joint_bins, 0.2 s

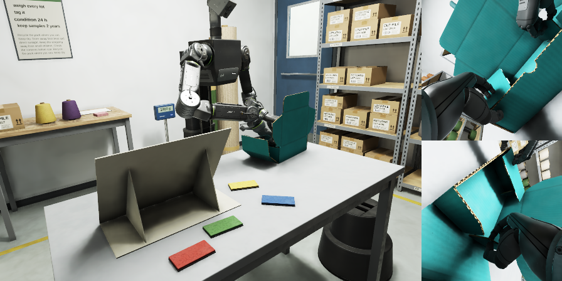R joints 26 47 -64 108 25 -49 -13, 441 -155 849, 33 -31 -89, 38 91 -18, 0, tips 14 29 91, 16 43 92, 5 38 53, -8 36 47, -18 35 43. L joints -6 28 -52 118 -43 -60 56, 382 77 880, 42 11 -90, -89 21 -40, 36, tips 12 -15 104, 18 -65 105, 3 -63 104, -10 -57 102, -23 -58 92. Torso joints 842. Base. Camera 959 -1264 1281, -59 75 -29, 80 60 -5

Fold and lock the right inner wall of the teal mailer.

129 129 129 131 129 125 128 4 128 127 128 127 129 128 128 128 128 128 128 128 128 128 128 128 128 128 128 128 128 128 102 128 128 128 128 128 128 128 128 128 128 128 128 128 128 128 128 128 128 128
